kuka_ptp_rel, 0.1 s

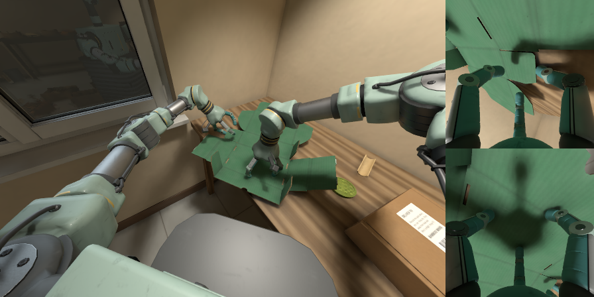R joints 111 6 -128 90 -82 66 150, 501 -13 18, -1 1 -100, 16 99 1, 95, tips 0 -56 147, 48 27 146, -49 27 146. L joints 74 29 -63 52 -104 85 86, 690 158 40, 21 -63 -75, -3 76 -65, 60, tips 0 39 147, 33 -19 146, -33 -19 147. Torso joints 256. Base. Camera 105 25 495, 68 20 -70, 29 -96 0

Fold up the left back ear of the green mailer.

R: GRIP(96.9)
L: PTP_REL {A1 0.26, A2 -0.06, A3 -0.06, A4 0.90, A5 -0.26, A6 -0.03, A7 1.15}
L: GRIP(59.7)
